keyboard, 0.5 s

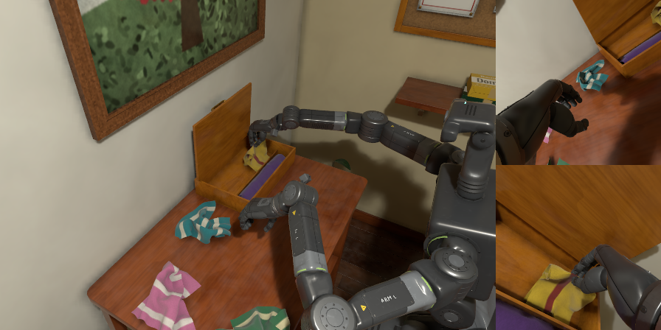R 27 879 1257, -22 97 12, -86 -25 45, 0, tips 14 38 125, 21 51 126, 4 53 126, -13 47 121, -28 49 109. L 34 820 746, -8 100 4, 88 9 -47, 37, tips 15 -21 124, 21 -73 125, 4 -73 125, -13 -73 122, -27 -75 109. Camera 982, 0 62 78, 100 0 0

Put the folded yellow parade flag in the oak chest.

R> a21 f31 w12 i4 j6 L> x1
